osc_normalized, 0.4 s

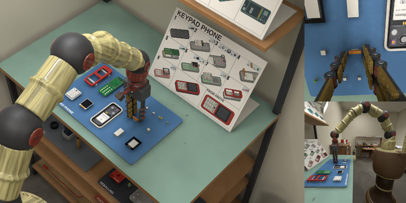R 672 147 40, 0 0 -100, -2 100 0, 34. Camera -156 -689 1502, 48 44 -76, 70 -71 3

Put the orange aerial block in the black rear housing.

[-0.001, -0.003, 0.001, -0.004, 0.004, 0.001, 0.65]
